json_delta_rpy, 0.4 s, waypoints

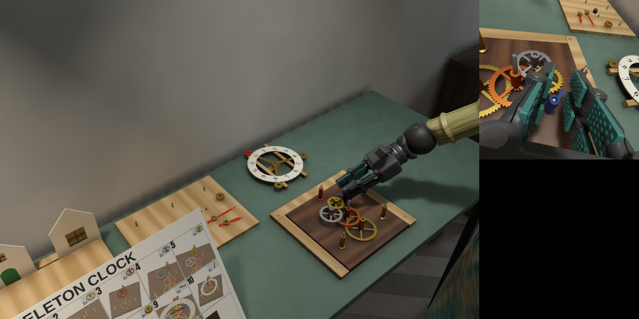R 650 -335 80, 25 81 -53, 95 -30 0, 22. Base. Camera 80 381 918, 65 -41 -64, -56 -83 -3

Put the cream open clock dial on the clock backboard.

{"arm": {"position": {"x": -0.3, "y": 0.1, "z": 34.4}, "grip": 0.44}}
